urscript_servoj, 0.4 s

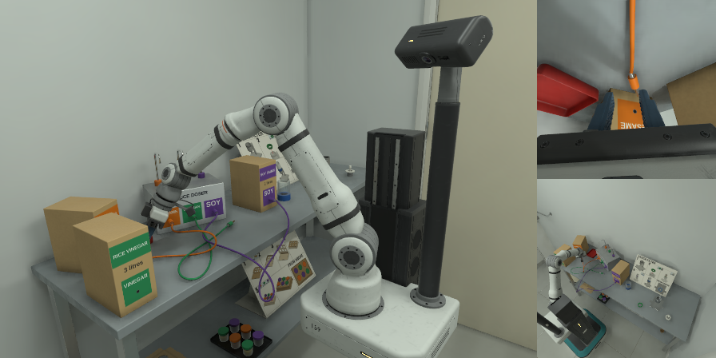R joints 67 25 101 36 33 -64, 371 -542 887, 46 -26 -85, 50 87 0, 34. Torso joints 350. Base. Camera 823 435 1370, -69 -67 -29, -69 73 -4
servoj([1.1634, 0.4417, 1.7602, 0.6271, 0.5691, -1.1161])
rq_move(177)
set_torso([0.350])
set_base([0.000, 0.000, 0.0000])

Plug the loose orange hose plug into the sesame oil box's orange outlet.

servoj([1.1676, 0.4545, 1.7748, 0.7269, 0.5496, -1.2341])
rq_move(170)
set_base([0.000, 0.000, -0.0001])
